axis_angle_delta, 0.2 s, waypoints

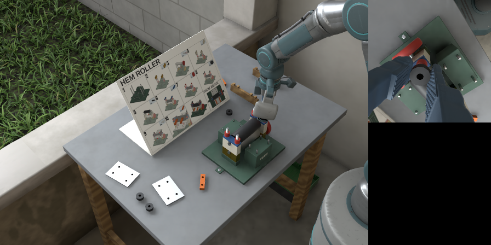R 483 -10 162, -1 0 -100, -67 75 1, 24. Base. Camera -177 817 1189, 56 -42 -72, -62 -78 -3

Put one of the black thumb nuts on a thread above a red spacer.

position: 0.0 -0.1 -0.5; rotation: 0.75 0.66 -0.06 0.6; gripper: 0.0
base: -0.1 -0.1 0.0
